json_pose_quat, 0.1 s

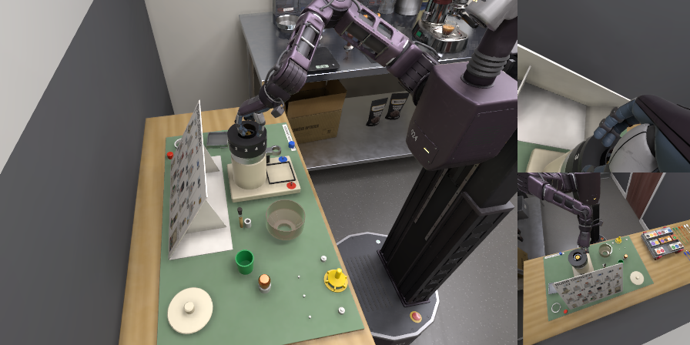R 550 -135 1108, 0 -1 -100, 89 -46 0, 29, tips 13 18 105, 20 60 106, 6 59 106, -8 34 55, -18 32 49. Base. Camera 637 539 1665, -11 -68 -73, -98 18 -2
{"arm": {"position": [0.550, -0.135, 1.108], "rotation": [0.003, 0.854, 0.521, -0.002], "gripper": 0.029, "thumb": [0.013, 0.018, 0.105], "index": [0.020, 0.060, 0.106], "middle": [0.006, 0.059, 0.106], "ring": [-0.008, 0.034, 0.055], "little": [-0.018, 0.032, 0.049]}, "base": [0.000, 0.000, 0.000]}

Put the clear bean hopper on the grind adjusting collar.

{"arm": {"position": [0.547, -0.085, 1.087], "rotation": [0.003, 0.818, 0.576, -0.001], "gripper": 0.021, "thumb": [0.013, 0.021, 0.105], "index": [0.020, 0.055, 0.106], "middle": [0.006, 0.054, 0.106], "ring": [-0.009, 0.034, 0.055]}}
